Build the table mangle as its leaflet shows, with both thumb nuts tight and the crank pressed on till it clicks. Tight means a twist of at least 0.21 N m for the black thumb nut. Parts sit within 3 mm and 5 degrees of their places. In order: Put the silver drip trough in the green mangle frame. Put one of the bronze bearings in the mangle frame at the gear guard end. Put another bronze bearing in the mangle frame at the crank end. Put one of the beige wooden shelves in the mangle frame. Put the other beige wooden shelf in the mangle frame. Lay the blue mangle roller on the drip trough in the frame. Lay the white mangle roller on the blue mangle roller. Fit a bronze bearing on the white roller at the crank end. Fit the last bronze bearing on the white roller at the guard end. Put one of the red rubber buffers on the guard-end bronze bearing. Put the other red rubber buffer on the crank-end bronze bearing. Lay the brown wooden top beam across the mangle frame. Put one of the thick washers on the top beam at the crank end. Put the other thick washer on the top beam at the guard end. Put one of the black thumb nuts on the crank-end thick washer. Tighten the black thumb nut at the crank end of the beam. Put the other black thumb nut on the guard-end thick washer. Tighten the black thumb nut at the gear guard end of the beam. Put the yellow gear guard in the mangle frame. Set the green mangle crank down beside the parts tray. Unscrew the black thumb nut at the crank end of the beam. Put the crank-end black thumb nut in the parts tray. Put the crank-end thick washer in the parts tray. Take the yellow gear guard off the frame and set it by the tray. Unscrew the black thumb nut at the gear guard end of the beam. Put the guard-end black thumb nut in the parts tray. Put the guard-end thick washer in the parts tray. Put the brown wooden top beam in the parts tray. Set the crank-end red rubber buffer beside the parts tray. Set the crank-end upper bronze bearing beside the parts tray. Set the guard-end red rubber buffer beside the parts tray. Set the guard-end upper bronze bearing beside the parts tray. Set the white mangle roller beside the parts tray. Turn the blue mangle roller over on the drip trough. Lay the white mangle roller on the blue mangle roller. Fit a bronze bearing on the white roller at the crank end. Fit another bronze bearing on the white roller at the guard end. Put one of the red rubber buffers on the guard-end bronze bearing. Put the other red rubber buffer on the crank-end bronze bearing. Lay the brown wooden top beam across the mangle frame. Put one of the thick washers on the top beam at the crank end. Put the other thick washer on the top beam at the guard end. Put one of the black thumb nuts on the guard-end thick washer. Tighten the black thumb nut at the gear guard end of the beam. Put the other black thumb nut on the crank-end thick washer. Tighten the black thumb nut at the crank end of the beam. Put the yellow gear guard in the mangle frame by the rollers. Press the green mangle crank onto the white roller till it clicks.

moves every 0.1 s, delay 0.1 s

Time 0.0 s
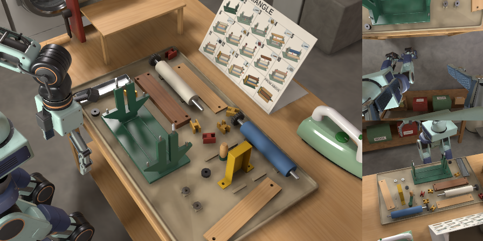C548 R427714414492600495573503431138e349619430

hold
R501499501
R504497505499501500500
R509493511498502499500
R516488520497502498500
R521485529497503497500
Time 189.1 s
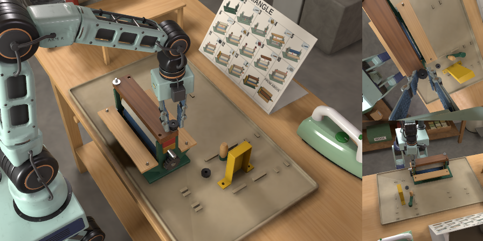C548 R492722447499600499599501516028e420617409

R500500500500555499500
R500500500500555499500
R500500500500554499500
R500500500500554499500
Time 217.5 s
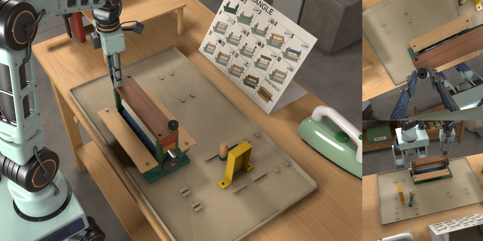C548 R447721491499600499560500420035e417618416

R501500500500446500500
R500500500500446500500
R500500500500446500500
R500500500500446500500
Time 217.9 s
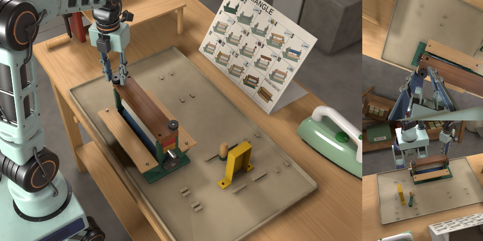C548 R447721491499600499600501498035e417618416

R500500500500446500500
R500500500500447500500
R500500500500446500500
R500500500500446500500
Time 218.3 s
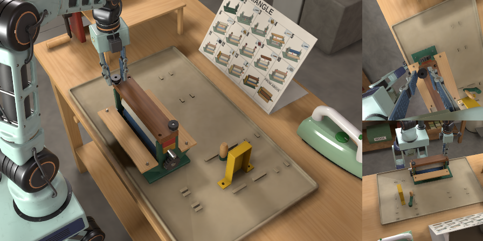C548 R447721491499600499571501571035e418618416

R500500500500446500500
R500500500501446500500
R500500500501446500500
R500500500500447500500
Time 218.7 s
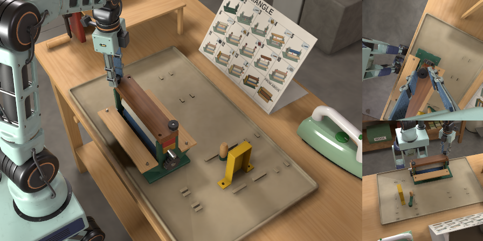C548 R447721491499600500498500600035e418618415

R500500500500446499500
R500500500500446500500
R500499499500450500487
R500500500500469500500
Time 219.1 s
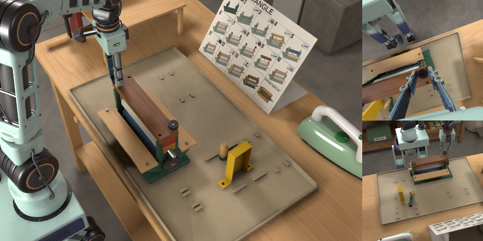C548 R447721491499600499433500574035e419618415

R500500500500493500500
R500500499500521500500
R500500499500544500500
R500500499500554500493
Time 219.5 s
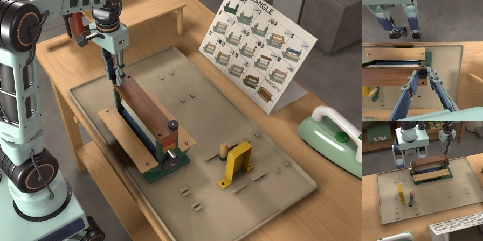C548 R447721492499600500445500583028e418618415

R500500499500555500500
R500500500500554500500
R501500500500556500500
R501500500500556500500
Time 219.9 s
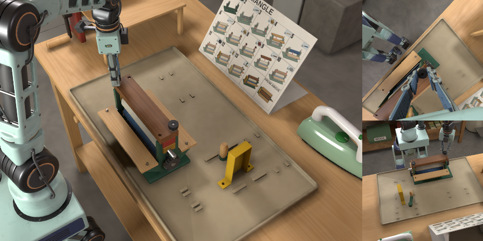C548 R447721492500600500513500599028e418618416

R501500499500555500500
R500500499500555500500
R500500500500556500500
R501500500500554501500
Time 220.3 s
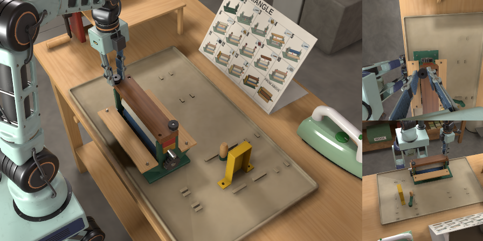C548 R447721492500600499587500549028e417618416

R501500500500555500500
R501500500500555500500
R501500500500555500500
R501500500500556500500
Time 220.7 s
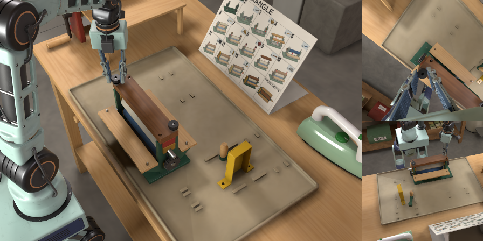C548 R447721492499600499595500470028e417618416

R501500500500556500500
R501500500500555500500
R501500500500555500500
R501500500500555500500
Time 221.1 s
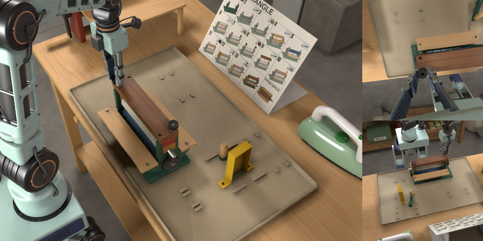C548 R447721492499600499551500414028e417618416

R501500499500555500500
R501500499500555500500
R501500499500555500500
R501500499500556500500
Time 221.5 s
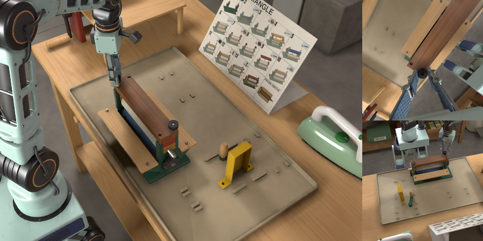C548 R447721492499600499472499404028e416618416

R501500499500556500500
R501500499500555500500
R501500499500555500500
R501500499500555500500
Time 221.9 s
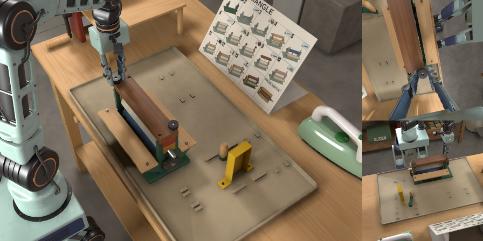C548 R447721492499600500406499465028e416618416

R501500499500552500500
R501500499499533500500
hold
R500500499500502500500
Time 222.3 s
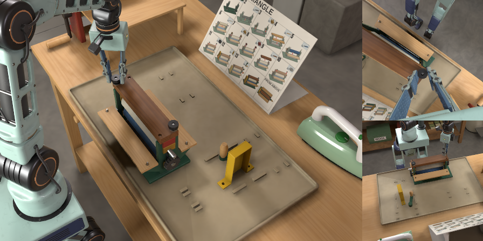C548 R447721492499600499401499513028e416618417

hold
hold
R501500499500493500515
R501500499500485500507
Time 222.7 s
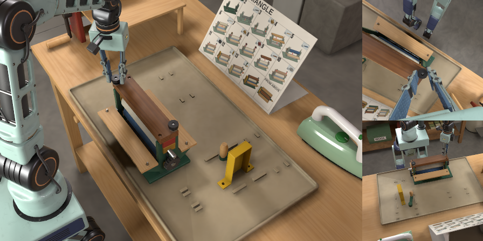C548 R447721491499600500401499510030e416618416

R500500500500469500500
R499500501500454500500
R500500500500447500500
R500500500500447500500
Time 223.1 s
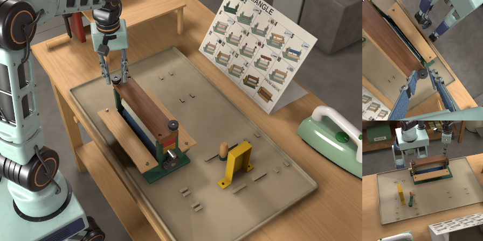C548 R447721491499600500408499462035e416618416

R500500500500446500500
R500500500500446499500
R500500500500446499500
R500500500500447500500
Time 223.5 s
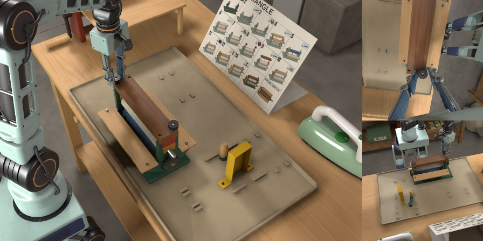C548 R447721491500600500464500407035e416618416

R500500500500446500500
R500500500500446500500
R500500500500446500500
R500500500500446500500
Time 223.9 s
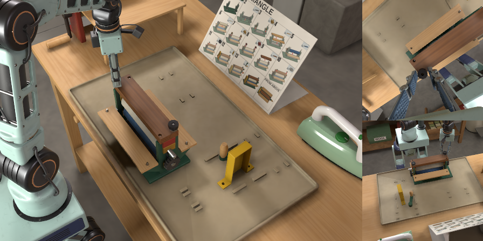C548 R447721491500600500543500410035e417618416

R500500500500446500500
R500500500500447500500
R500500500500447500500
R500500500500446500500
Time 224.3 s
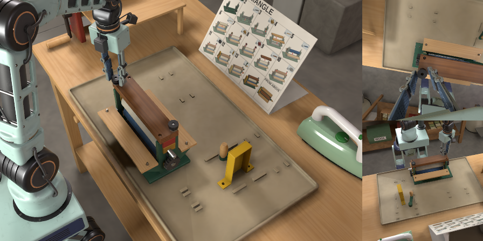C548 R447721491499600500595501468035e417618416

R500500500500446499500
R500500500500446499500
R500500500500446500500
R500500500500446500500
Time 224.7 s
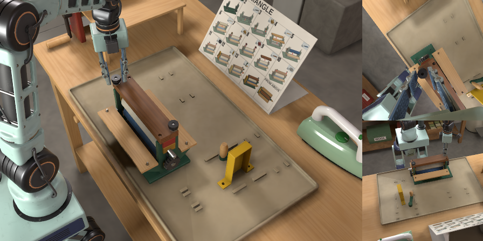C548 R447721491499600500583501555035e418618416

R500500500500446500500
R500500500500446500500
R500500500500447500500
R500500500500446500500
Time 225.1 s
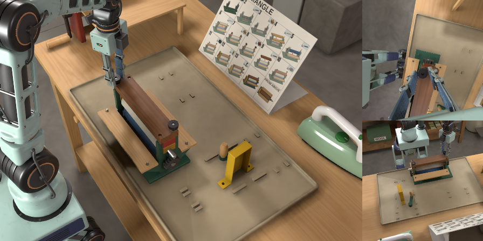C548 R447721491499600500527501596035e418618416

R500500500500446500500
R500500500500446499500
R500500500500446499500
R500500500500450500486
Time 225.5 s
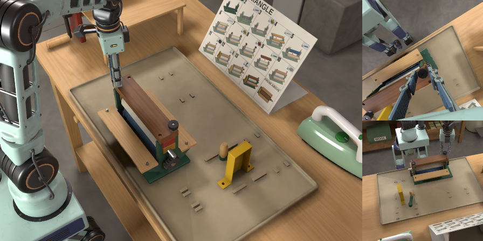C548 R447721491500600499449501586035e419618415

R500500500500469501500
R500500500500493500500
R500500499500522500500
R500500499500543500500
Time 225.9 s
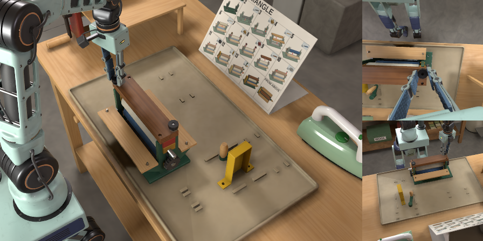C548 R447721492500600499425500566029e419618415

R500500499500553500500
R500500499500555500500
R500500499500555500500
R500500499500555500500
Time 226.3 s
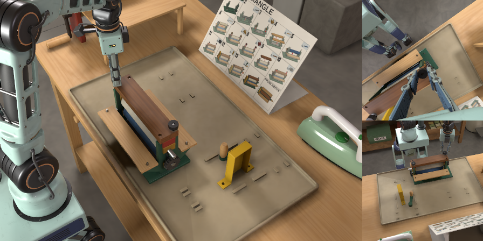C548 R447721492499600499493501600029e418618416

R500500500500555500500
R500500500500555500500
R500500500500555500500
R500500500500554500500
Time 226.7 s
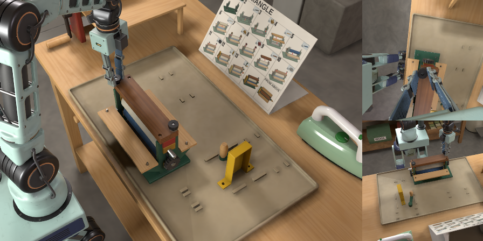C548 R447721491499600499575501566029e418618416

R500500500500556500500
R500500500500555500500
R500500500500555500500
R501500500500555500500
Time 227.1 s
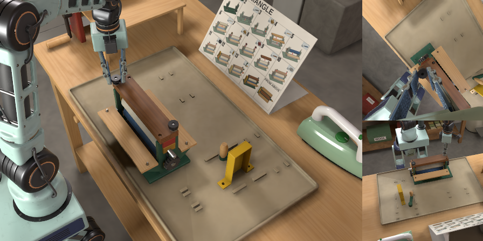C548 R447721491500600499600500499029e417618416

R501500500500555500500
R501500500500555500500
R501500500500556500500
R501500500500555500500
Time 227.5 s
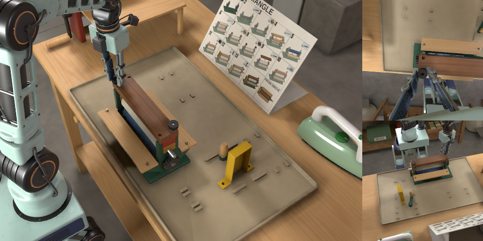C548 R447721491500600499568500427029e417618416

R501500500500555500500
R501500500500554500500
R501500500500555500500
R501500499500556500500
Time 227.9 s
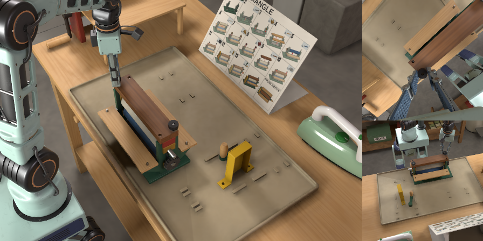C548 R447721492499600499481499402029e417618417

R501500499500554500500
R501500499500555500500
R501500499500555500500
R501500499500556500500
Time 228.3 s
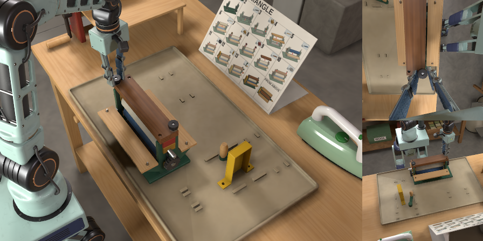C548 R447722492499600499421499438029e416618417

R501500499500555500500
R501500499500551500500
R501500499500532500500
R501500499500512500500
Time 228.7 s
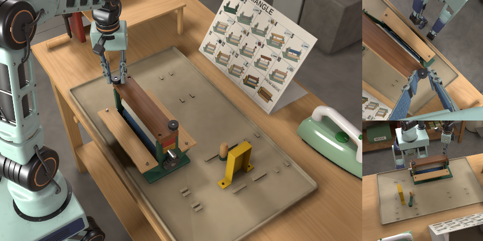C548 R447722492500600500400500509029e416618417

hold
hold
R500500499500493500515
R500500499500485500506
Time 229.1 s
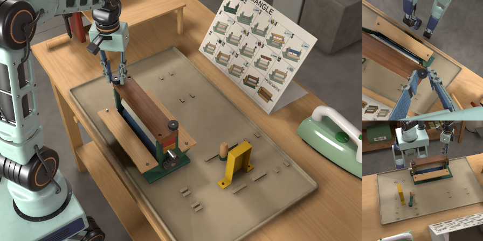C548 R447722492500600500401500513029e416618417

R500500500500469500500
R500500500500454500500
R500500500500447500500
R500500500500447500500
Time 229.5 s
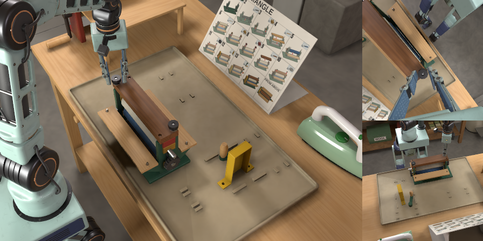C548 R447721491499600500412499452035e416618416

R500500500500447500500
R500500500500446500500
R500500500500446500500
R500500500500447500500
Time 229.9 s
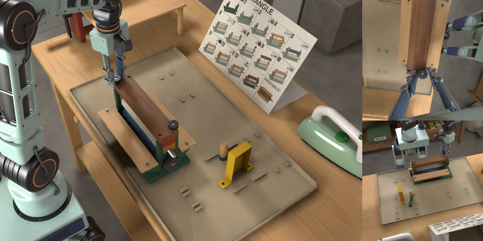C548 R447721491499600500464499407035e417618416

R500500500500446500500
R500500500500446500500
R500500500500446500500
R500500500500446500500
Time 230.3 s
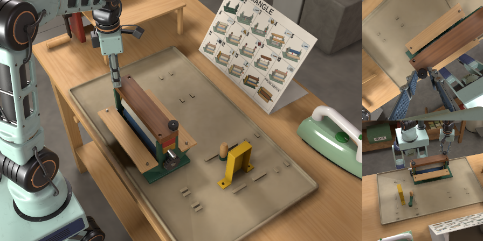C548 R447721491499600499543500410035e417618416

R500500500500446500500
R500500500500446500500
R500500500500447500500
R500500500500446500500
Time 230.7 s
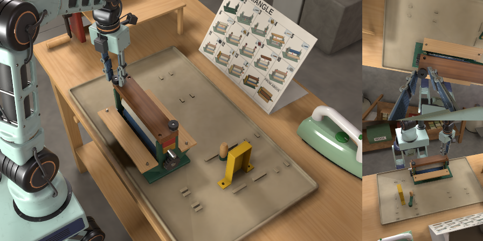C548 R447721491499600499595501468035e418618416

R500500500500446500500
R500500500500446500500
R500500500500446500500
R500500500501446500500
